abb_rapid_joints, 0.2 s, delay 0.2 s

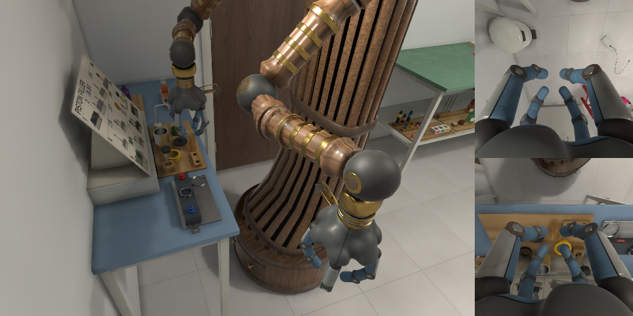R joints 61 48 -114 122 43 -96 33, 458 -136 905, 0 0 -100, 83 56 0, 42, tips 0 -31 179, 30 0 179, 0 31 179, -31 0 179. L joints -27 42 99 115 -43 -103 -56, 416 545 925, -2 -2 -100, -86 -50 2, 40, tips 0 30 179, 30 0 179, 0 -30 179, -30 0 179. Torso joints 511. Base. Camera 775 732 1514, -40 -66 -63, -86 51 2
T_ROB_R: MoveAbsJ [61.2,48.4,-113.7,121.9,43.2,-95.6,33.5], vmax, fine, tool0;
T_ROB_R: g_MoveTo 42.2;
T_ROB_R: Set_thumb [0.0,-30.8,178.9];
T_ROB_R: Set_index [30.5,-0.4,179.0];
T_ROB_R: Set_middle [-0.1,31.0,178.7];
T_ROB_R: Set_ring [-30.5,0.0,179.1];
T_ROB_L: MoveAbsJ [-27.4,41.5,99.1,114.6,-42.7,-103.5,-55.6], vmax, fine, tool0;
T_ROB_L: g_MoveTo 39.7;
T_ROB_L: Set_thumb [0.0,29.7,178.9];
T_ROB_L: Set_index [29.6,0.1,178.5];
T_ROB_L: Set_middle [0.0,-29.6,178.5];
T_ROB_L: Set_ring [-29.7,0.1,178.5];
Set_torso [511.2];
Set_base [0.0,0.0,0.0];

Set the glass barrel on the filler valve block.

T_ROB_R: MoveAbsJ [61.7,47.6,-115.9,119.4,41.4,-92.9,32.6], vmax, fine, tool0;
T_ROB_R: g_MoveTo 42.3;
T_ROB_R: Set_thumb [0.0,-30.9,178.9];
T_ROB_R: Set_index [30.6,-0.4,179.0];
T_ROB_R: Set_middle [-0.2,31.1,178.7];
T_ROB_R: Set_ring [-30.6,0.0,179.0];
T_ROB_L: g_MoveTo 40.2;
T_ROB_L: Set_thumb [0.0,30.0,179.0];
T_ROB_L: Set_index [30.0,0.0,178.7];
T_ROB_L: Set_middle [0.0,-29.9,178.7];
T_ROB_L: Set_ring [-30.0,0.0,178.7];
